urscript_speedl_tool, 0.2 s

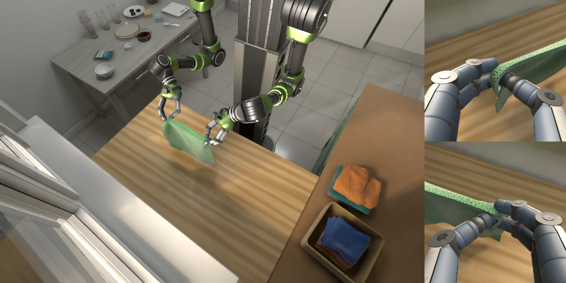R -252 766 607, -21 60 -78, -98 -13 17, 0, tips 0 -5 143, 12 7 145, -12 7 145. L -71 768 481, -66 59 -46, -49 12 86, 0, tips 0 7 143, 12 -5 145, -12 -6 145. Base. Camera 1833, -6 85 53, 100 7 0

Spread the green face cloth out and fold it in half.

speedl(in_tool([-0.001, 0.014, 0.049, 0.05, -0.05, -0.01]), a=5) # right
rq_move(255) # right
set_thumb([0.000, 0.000, 0.000]) # right
set_index([0.000, 0.000, 0.000]) # right
set_middle([0.000, 0.000, 0.000]) # right
speedl(in_tool([-0.006, -0.012, 0.047, -0.04, -0.04, 0.03]), a=5) # left
rq_move(255) # left
set_thumb([0.000, 0.000, 0.000]) # left
set_index([0.000, 0.000, 0.000]) # left
set_middle([0.000, 0.000, 0.000]) # left
set_base([0.000, 0.000, 0.00])
